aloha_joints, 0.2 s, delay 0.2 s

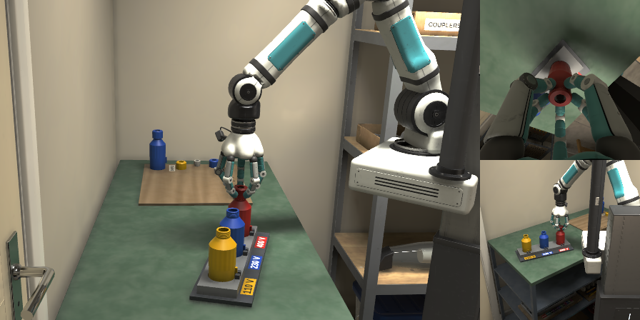R joints -45 22 115 0 44 -151, 398 335 150, 0 0 -100, -97 -26 0, 34, tips 0 -25 146, 24 -8 147, 15 20 147, -14 20 146, -24 -7 146. Torso joints 728. Base. Camera -265 1391 581, 51 -81 -27, -84 -55 4
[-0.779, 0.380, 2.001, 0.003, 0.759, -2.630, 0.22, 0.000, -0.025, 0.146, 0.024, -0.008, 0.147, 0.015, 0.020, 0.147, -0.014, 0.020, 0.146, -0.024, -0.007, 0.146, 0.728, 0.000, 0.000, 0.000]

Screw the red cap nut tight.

[-0.778, 0.380, 2.000, 0.004, 0.762, -1.766, 0.12, 0.000, -0.015, 0.142, 0.009, -0.003, 0.139, 0.006, 0.007, 0.139, -0.006, 0.009, 0.140, -0.008, -0.003, 0.139, 0.728, 0.000, 0.000, 0.000]
